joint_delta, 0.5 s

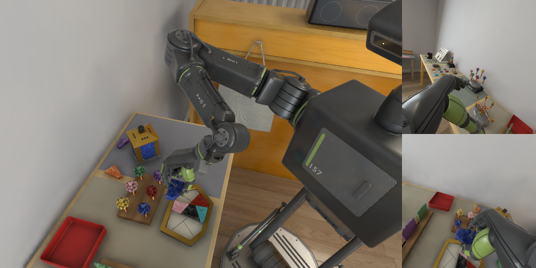R joints 113 51 -111 141 64 -101 152, 396 -222 200, 26 14 -96, 52 -86 1, 20, tips 15 23 124, 15 70 125, 7 45 63, -10 43 56, -22 42 51. L joints 42 38 -17 142 34 -87 92, 463 136 345, 49 -68 -55, -87 -44 -24, 96, tips 15 12 123, 21 -106 124, 4 -106 125, -13 -107 122, -28 -104 102. Torso joints 457. Base. Camera 529 94 755, -38 -58 -72, -85 52 3

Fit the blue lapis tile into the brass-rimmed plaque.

R325445417440313524609485t502514497i501486497m500500500r499500500l500500500 L500500501501500500500500 B500500500
